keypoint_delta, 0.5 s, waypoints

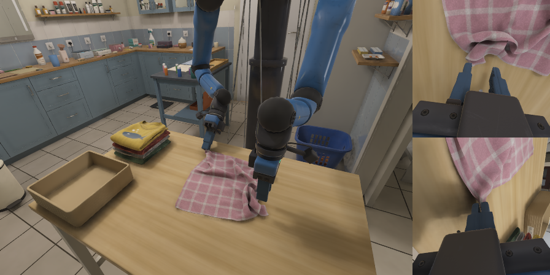R -23 458 664, -34 67 -66, -31 -74 -59, 3. L 136 414 381, -2 100 -3, 46 4 89, 31. Base. Camera 1284, -3 53 85, 100 5 0

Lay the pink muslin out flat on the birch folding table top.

R500500500501503503498496497 L499500500484499516519499485 B500500500
